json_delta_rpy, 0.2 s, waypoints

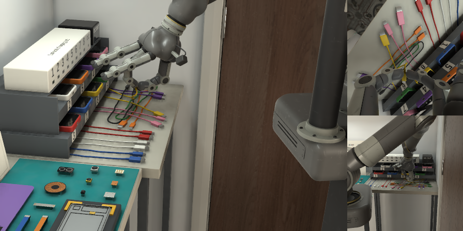R 405 460 917, 2 49 -87, -42 80 44, 4, tips 0 -15 159, 30 126 156, 0 12 160, -30 126 156. Base. Camera -944 607 1415, 90 -17 -39, -17 -99 4

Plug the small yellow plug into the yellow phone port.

{"arm": {"position": {"x": -0.8, "y": 10.7, "z": -1.4}, "rotation": {"roll": -6.2, "pitch": -4.3, "yaw": 15.1}, "grip": 0.00, "thumb": {"thumb_x": 0.0, "thumb_y": 13.6, "thumb_z": -9.1}, "index": {"index_x": 0.0, "index_y": -0.1, "index_z": 0.1}, "middle": {"middle_x": 0.0, "middle_y": -22.1, "middle_z": -15.1}, "ring": {"ring_x": 0.0, "ring_y": 0.2, "ring_z": -0.2}}}
